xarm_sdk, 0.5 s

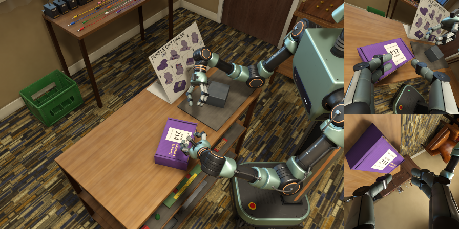R 549 -73 1024, 14 81 -57, -69 50 53, 40, tips 0 -30 146, 12 28 147, -12 28 146. L 582 137 1025, 27 -80 -53, -75 -52 40, 40, tips 0 29 146, 12 -28 147, -12 -28 147. Base. Camera 661 820 2010, 0 -64 -77, -100 0 0
right.set_servo_cartesian([549.2, -72.6, 1024.5, 137.4, 38.9, -155.8])
right.set_gripper_position(272)
right.move_thumb(0.0, -29.6, 145.8)
right.move_index(11.5, 27.8, 146.6)
right.move_middle(-11.5, 28.1, 146.5)
left.set_servo_cartesian([581.9, 136.6, 1024.5, 143.2, -48.4, -26.1])
left.set_gripper_position(268)
left.move_thumb(0.0, 28.9, 145.5)
left.move_index(11.5, -27.8, 146.7)
left.move_middle(-11.5, -28.2, 146.7)
base.move(0.0, 0.0, 0.0)

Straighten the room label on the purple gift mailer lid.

finish()
